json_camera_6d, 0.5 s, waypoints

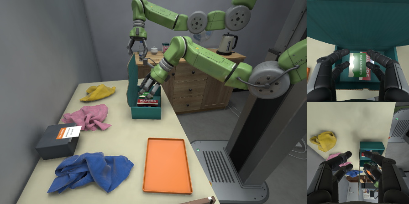R -89 -251 791, -8 98 17, 100 8 0, 28, tips 18 -22 147, 18 22 147, -18 22 147, -18 -21 147. L -44 -49 673, -60 65 47, 3 -57 82, 41, tips 18 29 147, 18 -29 147, -18 -29 147, -18 30 147. Base. Camera 1179, 0 -82 -57
{"right": {"position": [-0.089, -0.251, 0.791], "rotation": [0.010, -0.170, 0.985, 0.997, 0.078, 0.003], "gripper": 0.028, "thumb": [0.018, -0.022, 0.147], "index": [0.018, 0.022, 0.147], "middle": [-0.018, 0.022, 0.147], "ring": [-0.018, -0.021, 0.147]}, "left": {"position": [-0.044, -0.049, 0.673], "rotation": [-0.800, -0.510, -0.318, 0.033, -0.566, 0.824], "gripper": 0.041, "thumb": [0.018, 0.029, 0.147], "index": [0.018, -0.029, 0.147], "middle": [-0.018, -0.029, 0.147], "ring": [-0.018, 0.030, 0.147]}, "base": [0.000, 0.000, 0.000]}

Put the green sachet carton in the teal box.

{"right": {"position": [-0.089, -0.251, 0.791], "rotation": [0.010, -0.170, 0.985, 0.997, 0.078, 0.003], "gripper": 0.028, "thumb": [0.018, -0.022, 0.147], "index": [0.018, 0.022, 0.147], "middle": [-0.018, 0.022, 0.147], "ring": [-0.018, -0.022, 0.147]}, "left": {"position": [-0.045, -0.022, 0.726], "rotation": [-0.799, -0.510, -0.318, 0.038, -0.571, 0.820], "gripper": 0.041, "thumb": [0.018, 0.029, 0.147], "index": [0.018, -0.028, 0.147], "middle": [-0.018, -0.022, 0.145], "ring": [-0.018, 0.022, 0.145]}, "base": [0.000, 0.000, 0.000]}
